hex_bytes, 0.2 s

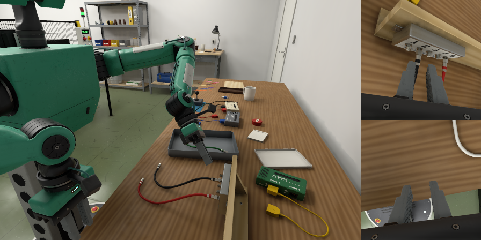R -212 385 299, 9 100 -3, -33 0 -94, 26. L 87 380 529, 44 71 -55, -26 -49 -83, 17. Base. Camera 511, 0 41 91, 100 0 0

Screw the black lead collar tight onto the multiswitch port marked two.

800800800800800800C2E866862608800800800A3D800800800
